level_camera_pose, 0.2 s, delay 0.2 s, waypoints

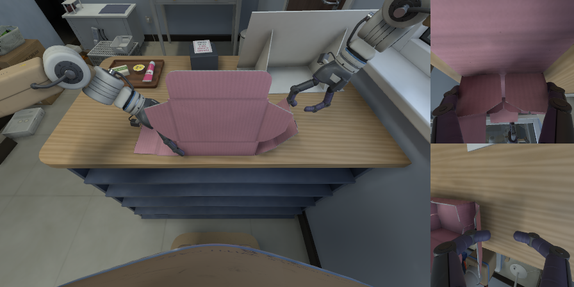R 254 365 389, -39 92 -1, 92 39 0, 36, tips 0 -27 129, 0 26 131. L -101 422 346, 68 73 2, -1 -1 100, 126, tips 0 83 141, 0 -80 143. Base. Head 0 54. Camera 1310, 0 82 58, 100 0 0
R564591347461592499592539500036t500500500i500500500 L475605336568573502499499600126t500500500i500500500 B500500500 E500500

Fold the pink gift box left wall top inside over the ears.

R560596349457590500590543500036 L475606336568573501499499600126t500478508i500531509
